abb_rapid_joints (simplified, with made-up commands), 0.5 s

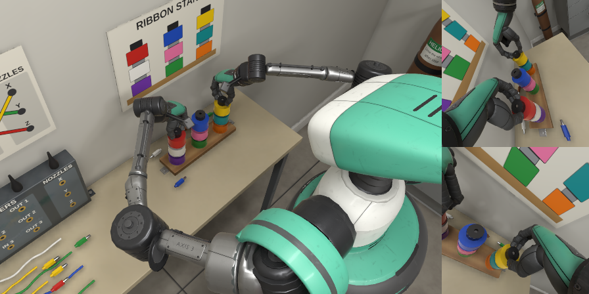R joints 61 51 -65 105 42 -72 56, 541 -195 164, -1 0 -100, 100 -6 -1, 25, tips 15 26 124, 23 67 125, 6 67 125, -10 43 56, -22 42 51. L joints 69 26 -70 78 83 -62 -26, 542 6 163, 0 2 -100, -34 94 1, 26, tips 14 -26 124, 24 -68 125, 6 -67 125, -11 -43 56, -22 -42 51. Torso joints 362. Base. Camera -38 485 1081, 39 -46 -80, -71 -70 7
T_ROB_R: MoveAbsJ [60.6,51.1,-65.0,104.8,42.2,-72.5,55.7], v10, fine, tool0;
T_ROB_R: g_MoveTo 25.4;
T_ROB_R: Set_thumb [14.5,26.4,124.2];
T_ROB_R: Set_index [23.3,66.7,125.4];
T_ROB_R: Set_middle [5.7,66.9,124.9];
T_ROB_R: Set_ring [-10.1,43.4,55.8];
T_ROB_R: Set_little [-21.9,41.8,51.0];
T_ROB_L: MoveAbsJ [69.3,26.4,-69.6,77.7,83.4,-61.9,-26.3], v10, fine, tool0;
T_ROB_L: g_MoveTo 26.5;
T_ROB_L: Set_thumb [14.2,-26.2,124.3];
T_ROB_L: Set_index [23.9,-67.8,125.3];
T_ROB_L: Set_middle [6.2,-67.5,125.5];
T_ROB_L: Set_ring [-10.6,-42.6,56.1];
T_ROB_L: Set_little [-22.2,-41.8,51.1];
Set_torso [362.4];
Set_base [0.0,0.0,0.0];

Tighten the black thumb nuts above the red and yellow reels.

T_ROB_R: MoveAbsJ [60.4,44.9,-64.6,103.7,33.7,-87.2,74.2], v50, fine, tool0;
T_ROB_R: g_MoveTo 27.4;
T_ROB_R: Set_thumb [14.1,25.1,124.4];
T_ROB_R: Set_index [23.4,68.5,125.5];
T_ROB_R: Set_middle [5.7,68.7,124.8];
T_ROB_R: Set_ring [-10.0,43.1,55.7];
T_ROB_R: Set_little [-21.3,41.1,51.2];
T_ROB_L: MoveAbsJ [70.3,20.5,-67.0,65.5,94.1,-71.7,-52.7], v100, fine, tool0;
T_ROB_L: g_MoveTo 28.2;
T_ROB_L: Set_thumb [14.3,-24.8,124.4];
T_ROB_L: Set_index [23.7,-68.0,124.8];
T_ROB_L: Set_middle [6.1,-68.6,125.5];
T_ROB_L: Set_ring [-10.5,-42.5,55.9];
T_ROB_L: Set_little [-21.4,-41.3,51.0];
Set_base [0.0,0.1,0.0];
